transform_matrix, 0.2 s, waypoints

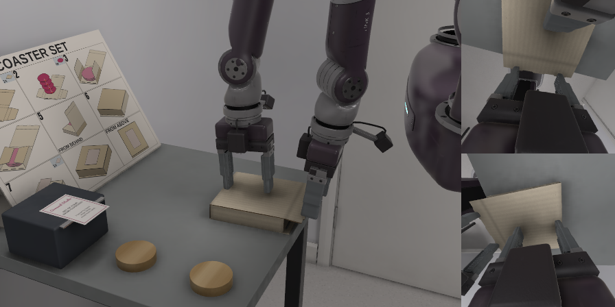R 405 -84 896, -9 2 -100, 100 -3 -9, 68. L 277 -74 889, 12 -1 -99, -3 -100 0, 75. Base. Camera 165 723 1340, 29 -86 -42, -95 -32 0
right matrix: 0.031 0.996 -0.086 0.405 0.999 -0.029 0.015 -0.084 0.012 -0.086 -0.996 0.896; gripper: 0.068
left matrix: 0.992 -0.031 0.123 0.277 -0.030 -1.000 -0.006 -0.074 0.123 0.002 -0.992 0.889; gripper: 0.075
base: 0.000 0.000 0.000

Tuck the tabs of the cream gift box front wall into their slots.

right matrix: 0.029 0.995 -0.100 0.405 0.999 -0.027 0.018 -0.084 0.015 -0.100 -0.995 0.891
left matrix: 0.990 -0.021 0.143 0.277 -0.021 -1.000 -0.003 -0.074 0.143 0.000 -0.990 0.875
